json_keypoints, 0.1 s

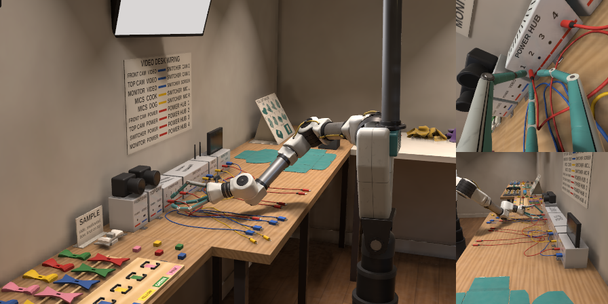R 791 -179 43, 95 14 -28, -28 -5 -96, 27, tips 0 -20 199, 17 10 200, -18 10 200. Base. Camera -145 1704 717, 35 -91 -22, -93 -36 0
{"arm": {"points": [676.8, -195.2, 76.3, 797.3, -177.7, 65.3, 784.3, -179.8, 20.2], "thumb": [0.0, -19.8, 199.3], "index": [17.1, 10.2, 199.7], "middle": [-17.6, 9.5, 199.7]}, "base": [0.0, 0.0, 0.000]}

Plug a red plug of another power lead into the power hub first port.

{"arm": {"points": [670.3, -187.5, 73.3, 791.8, -178.4, 64.0, 779.6, -179.3, 19.1], "thumb": [0.0, -20.2, 199.4], "index": [16.9, 10.1, 199.7], "middle": [-18.0, 9.4, 199.3]}, "base": [-0.1, 0.0, 0.000]}
